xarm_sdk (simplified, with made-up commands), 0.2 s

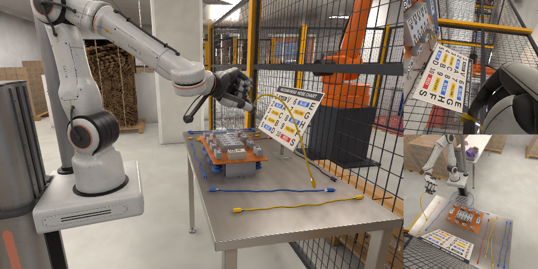R 577 -59 1227, 88 -13 -46, 26 94 23, 0, tips 25 52 154, 26 79 156, 9 64 89, -14 61 80, -32 59 72. Base. Camera 170 -780 1368, 28 92 -28, 96 -29 -1
arm.set_servo_cartesian([577.1, -58.5, 1227.3, 153.2, 58.9, 140.9])
arm.set_gripper_position(0)
arm.move_thumb(25.1, 51.6, 153.8)
arm.move_index(26.0, 79.1, 155.8)
arm.move_middle(9.2, 63.7, 89.3)
arm.move_ring(-14.2, 61.3, 79.7)
arm.move_little(-31.6, 59.3, 72.5)
base.move(0.0, 0.0, 0.0)

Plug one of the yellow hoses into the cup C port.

arm.set_servo_cartesian([608.4, -41.8, 1232.0, 145.0, 59.7, 123.9])
arm.move_thumb(27.8, 73.2, 142.1)
arm.move_index(30.9, 58.9, 142.9)
arm.move_middle(9.1, 63.9, 89.7)
arm.move_ring(-14.4, 61.6, 79.5)
arm.move_little(-30.9, 59.8, 72.9)
base.move(-0.1, -0.1, 0.0)
